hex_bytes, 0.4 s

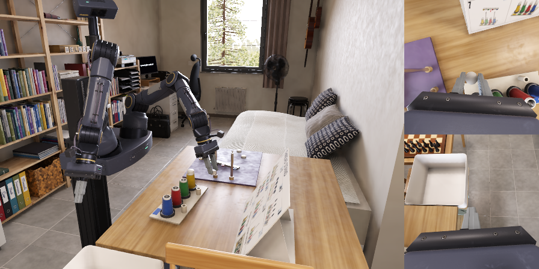R -420 511 855, -9 85 -52, -98 0 17, 0. L 46 527 1127, 28 94 -20, -59 0 -81, 29. Base. Camera 1465, 0 31 95, 100 0 0

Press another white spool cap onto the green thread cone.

800800800800800800FF5580B83705800800800D72800800800
